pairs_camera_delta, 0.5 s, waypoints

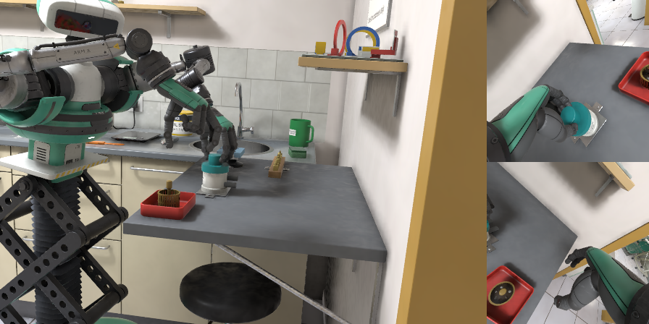R -112 -39 948, -5 97 22, 100 5 -1, 70, tips 15 4 124, 24 89 126, 6 89 125, -10 40 66, -22 39 59. L -77 -15 1231, -6 97 22, -88 -16 45, 32, tips 16 -24 124, 21 -72 125, 3 -71 126, -12 -65 122, -28 -67 109. Base. Camera 348, 6 -98 -21

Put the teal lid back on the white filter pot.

R: position x=+0 y=+0 z=+0 grip=-1 thumb thumb_x=+0 thumb_y=+0 thumb_z=+0 index index_x=+0 index_y=+0 index_z=+0 middle middle_x=+0 middle_y=+0 middle_z=+0 ring ring_x=+0 ring_y=+0 ring_z=+0 little little_x=+1 little_y=+0 little_z=-1 | L: position x=+1 y=+1 z=+1 rotation rx=-3.8 ry=+53.4 rz=+11.5 grip=-15 thumb thumb_x=+2 thumb_y=-25 thumb_z=-8 index index_x=-1 index_y=+17 index_z=-5 middle middle_x=+1 middle_y=+8 middle_z=-2 little little_x=+0 little_y=+0 little_z=+0 | base forward=+0 left=+0 turn_left=+0.0
